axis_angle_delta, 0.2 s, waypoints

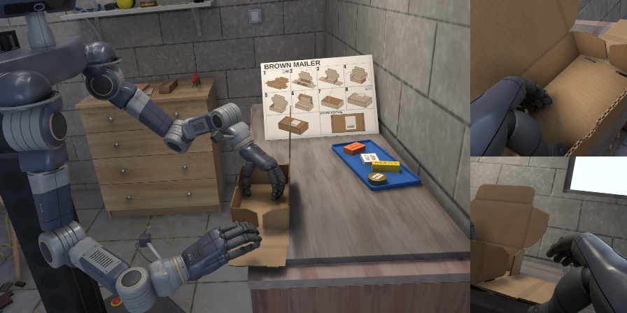R 501 -279 868, 68 58 -44, 58 -6 81, 78, tips 15 0 125, 21 93 125, 4 93 125, -13 94 122, -28 95 107. L 549 -46 857, -5 -20 -98, -91 42 -4, 63, tips 15 -8 125, 21 -86 126, 4 -86 125, -13 -86 122, -28 -88 109. Base. Camera 570 -968 1390, -8 91 -41, 99 5 -9

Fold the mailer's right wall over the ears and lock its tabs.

right position: 0.1 0.0 -0.1; rotation: 0.05 0.99 -0.12 0.2; thumb: 0.1 -0.1 0.0; index: 0.0 0.0 0.1; middle: 0.0 0.1 0.1; ring: 0.0 0.1 -0.1; little: 0.0 0.1 0.0
left position: -0.2 0.0 -2.4; rotation: 0.29 0.69 -0.66 0.3; gripper: 4.9; thumb: -0.6 -0.9 0.0; index: 0.0 0.0 0.0; middle: 0.0 0.3 0.1; ring: 0.1 0.0 0.0; little: 0.0 0.1 0.0
base: 0.0 0.0 0.0
